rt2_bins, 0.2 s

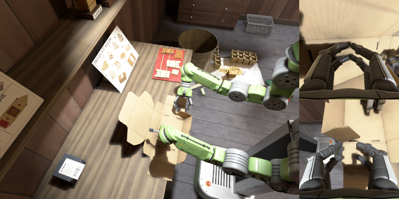R 486 -144 45, -6 65 -76, 100 4 -4, 37, tips 18 -27 147, 18 26 147, -18 26 147, -18 -26 147. L 572 35 21, 18 -41 -89, -3 -91 41, 4, tips 19 10 147, 18 -10 147, -18 -7 145, -18 11 147. Base. Camera 510 454 996, 17 -54 -83, -96 -27 -3

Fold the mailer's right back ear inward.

0 151 108 135 138 137 98 182 128 129 128 128 128 128 128 128 128 128 128 128 128 128 128 128 128 128 248 128 128 128 128 128 128 128 127 127 128 128 128 128 128 128
